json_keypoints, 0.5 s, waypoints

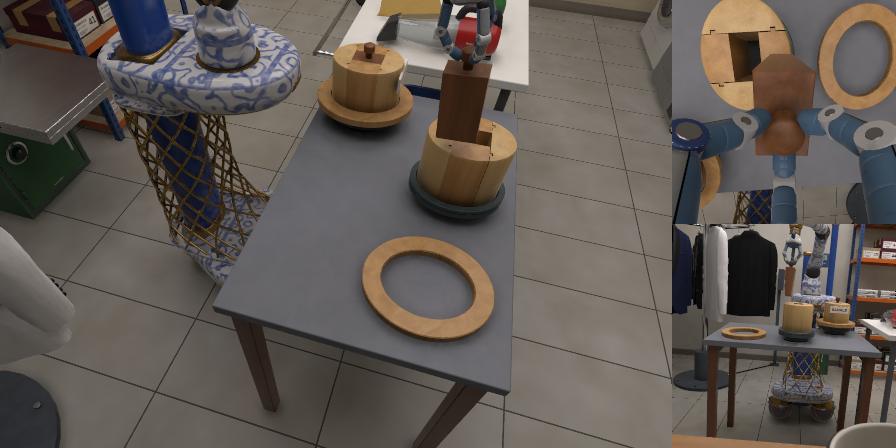R 627 -160 1168, 22 -5 -97, -55 -83 -8, 22, tips 0 -19 146, 16 10 145, -17 10 146. Base. Camera 579 -902 1540, -15 62 -77, 96 27 3
{"arm": {"points": [600.6, -153.8, 1284.4, 638.6, -142.5, 1169.3, 615.7, -177.4, 1165.9], "thumb": [0.0, -18.8, 145.6], "index": [15.6, 10.0, 145.4], "middle": [-16.9, 10.0, 145.5]}, "base": [0.0, 0.0, 0.000]}

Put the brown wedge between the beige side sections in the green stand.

{"arm": {"points": [640.8, -98.3, 1274.7, 681.2, -83.1, 1160.5, 659.1, -122.2, 1156.4], "thumb": [0.0, 13.9, 123.9], "index": [-19.9, -13.5, 113.4], "middle": [20.2, -13.7, 112.5]}, "base": [0.3, 0.1, 0.000]}
